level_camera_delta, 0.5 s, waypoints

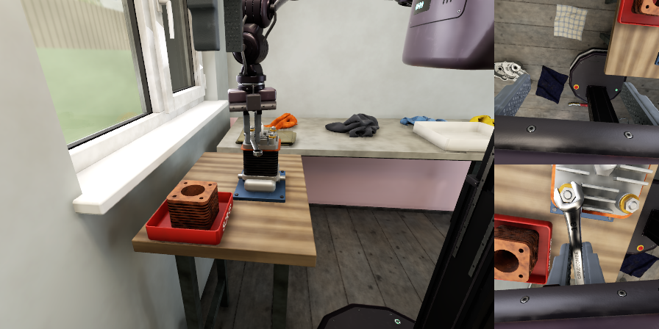R 10 194 620, 1 100 0, 99 -1 10, 13. L -24 -16 291, 0 100 0, 14 0 99, 110. Base. Camera 383, -1 40 92, 100 2 0

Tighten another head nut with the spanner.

R457500509500569502487 L500500500 B500500500
